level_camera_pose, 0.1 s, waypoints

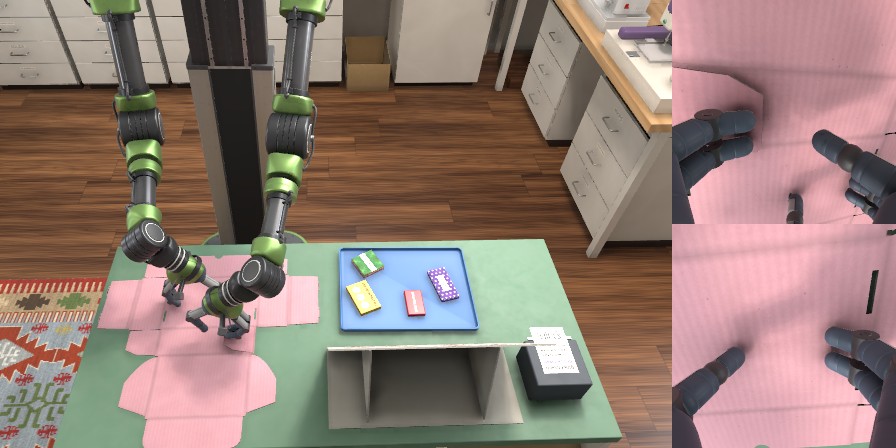R -344 1105 755, -1 100 -1, -100 -1 -4, 66, tips 0 -42 141, 12 41 143, -12 42 143. L -272 1096 653, -26 96 -6, -97 -26 -3, 43, tips 0 30 129, 12 -29 130, -12 -31 131. Base. Camera 1971, 1 74 68, 100 -1 0
R414776439499600499400499496066t500500500i500500500m500500500 L432774413474596494403474497043t500500500i500500500m500500500 B500500500

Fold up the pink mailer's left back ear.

R414779439497600500400497496079t500489501i500500501m500501501 L433763413474596493404474497043i500501500m500501501
